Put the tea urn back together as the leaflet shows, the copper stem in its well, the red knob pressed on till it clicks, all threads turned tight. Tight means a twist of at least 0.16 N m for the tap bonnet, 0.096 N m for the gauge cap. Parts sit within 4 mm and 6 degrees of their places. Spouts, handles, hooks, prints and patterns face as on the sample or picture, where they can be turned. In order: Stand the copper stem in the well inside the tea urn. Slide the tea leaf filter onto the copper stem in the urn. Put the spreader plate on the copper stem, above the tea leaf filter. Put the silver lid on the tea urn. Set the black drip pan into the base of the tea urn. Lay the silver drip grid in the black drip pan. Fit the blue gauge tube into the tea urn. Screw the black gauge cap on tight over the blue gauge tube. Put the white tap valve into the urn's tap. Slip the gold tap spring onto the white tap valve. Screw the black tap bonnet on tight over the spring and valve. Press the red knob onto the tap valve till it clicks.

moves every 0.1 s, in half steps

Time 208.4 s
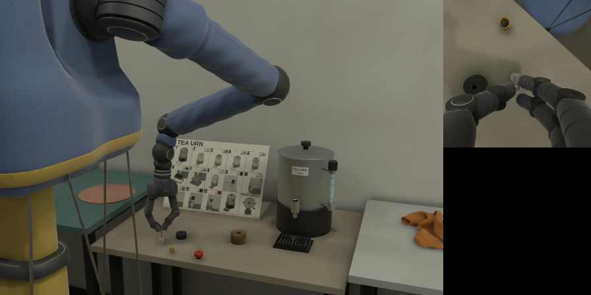C515 R445678661494600493403493476000t500487676i515511678m485509678e534548617

Rt500504500
Rt500501499i500498499m500499499
Rt500504498i500496498m500498499
R499494499t500506497i500494497m500496498
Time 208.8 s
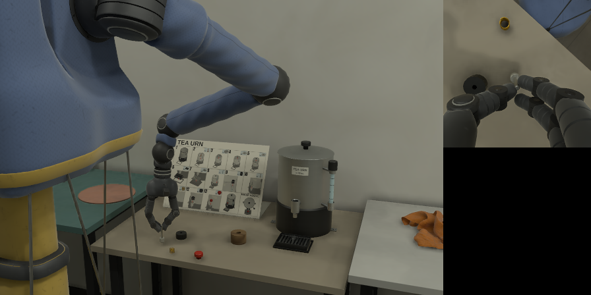C515 R445678661494600493403493476000t500489676i515510678m485507677e534548617

R499476499
R501456499500502500500t500506497i500494497m500496498e514472503
R521446499500506500500i500493497m500497499
R545444499500510500500t500506498
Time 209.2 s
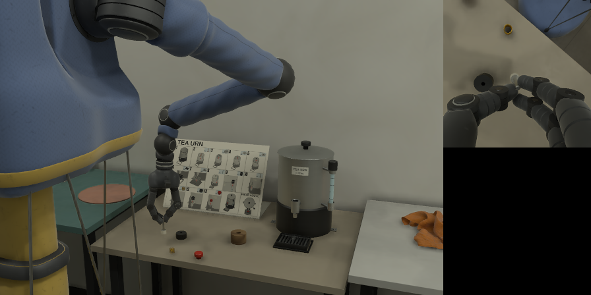C515 R448669661494600494402493479000t500490675i515510678m485504676e538543617

R571450497500512500500t500505499i500494498m500498500
R585456494499514501500t500504499m500499500
R591460494497514500500t500505498
R592460496499512499500t500502499i500495498m500501500e561460454
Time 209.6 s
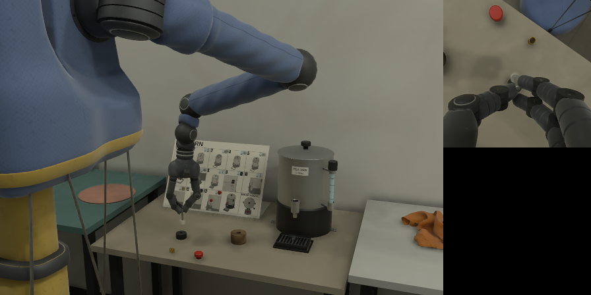C515 R467659660493600494401493489000t500490676i515510678m485504677e552535607

R591462494499512499500t500501499i500496498e560462450
R591464494500512500500e557464447
R591464494500512500500i500496499
R594464494499514499500i500497499
